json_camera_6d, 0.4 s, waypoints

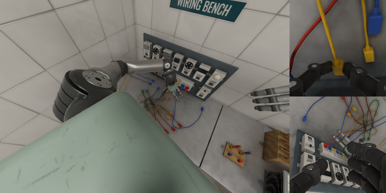R 392 12 317, -25 17 95, -96 7 -26, 27, tips 0 -23 145, 23 21 146, 0 21 146, -23 21 146. L 232 -44 818, 31 36 88, -59 -65 47, 9, tips 0 15 144, 23 -88 141, 0 -12 146, -23 -87 141. Base. Camera 1572, 0 -54 -84
{"right": {"position": [0.392, 0.012, 0.317], "rotation": [0.114, 0.983, -0.147, -0.962, 0.073, -0.261], "gripper": 0.027, "thumb": [0.000, -0.023, 0.145], "index": [0.023, 0.021, 0.146], "middle": [0.000, 0.021, 0.146], "ring": [-0.023, 0.021, 0.146]}, "left": {"position": [0.232, -0.044, 0.818], "rotation": [-0.746, 0.665, -0.011, -0.589, -0.654, 0.475], "gripper": 0.009, "thumb": [0.000, 0.015, 0.144], "index": [0.023, -0.088, 0.141], "middle": [0.000, -0.012, 0.146], "ring": [-0.023, -0.087, 0.141]}, "base": [0.000, 0.000, 0.000]}

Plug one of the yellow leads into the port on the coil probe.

{"right": {"position": [0.392, 0.012, 0.317], "rotation": [0.114, 0.983, -0.147, -0.962, 0.073, -0.261], "gripper": 0.027, "thumb": [0.000, -0.023, 0.144], "index": [0.023, 0.022, 0.146], "middle": [0.000, 0.022, 0.146], "ring": [-0.023, 0.022, 0.146]}, "left": {"position": [0.233, -0.048, 0.811], "rotation": [-0.747, 0.665, -0.011, -0.589, -0.654, 0.475], "gripper": 0.000, "thumb": [0.000, -0.018, 0.123], "index": [0.023, -0.085, 0.142], "middle": [0.000, 0.035, 0.108], "ring": [-0.023, -0.088, 0.140]}, "base": [0.000, 0.000, 0.000]}
